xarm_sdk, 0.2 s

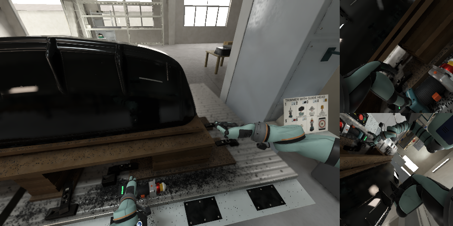R 491 -80 543, 76 64 -9, -64 77 0, 0, tips 18 37 67, 15 40 105, 5 36 63. L 368 257 166, 35 19 -92, -85 -35 -39, 65, tips 12 0 105, 18 -78 106, 4 -79 105. Base. Head 11 34. Camera 78 17 850, 81 16 -56, 20 -98 0
right.set_servo_cartesian([490.9, -80.0, 543.1, 180.0, 85.0, -140.0])
right.set_gripper_position(0)
right.move_thumb(17.5, 37.0, 67.3)
right.move_index(14.9, 39.7, 104.5)
right.move_middle(5.0, 36.4, 62.7)
left.set_servo_cartesian([367.9, 257.4, 165.9, -156.8, 2.4, -66.8])
left.set_gripper_position(690)
left.move_thumb(12.5, -0.5, 104.6)
left.move_index(17.8, -78.4, 105.5)
left.move_middle(3.5, -78.7, 104.9)
base.move(0.0, 0.0, 0.0)
head.move(11.4, 34.3)

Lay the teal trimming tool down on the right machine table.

right.set_servo_cartesian([490.8, -80.0, 543.4, 180.3, 85.0, -139.7])
right.move_thumb(17.5, 37.1, 67.1)
right.move_index(14.8, 39.2, 104.3)
right.move_middle(5.0, 35.9, 63.0)
left.set_servo_cartesian([361.3, 253.4, 185.6, -156.6, 2.5, -66.7])
left.set_gripper_position(692)
left.move_thumb(12.5, -0.8, 104.6)
left.move_index(17.5, -78.1, 104.9)
left.move_middle(3.7, -78.6, 104.7)
base.move(0.0, 0.1, 0.0)
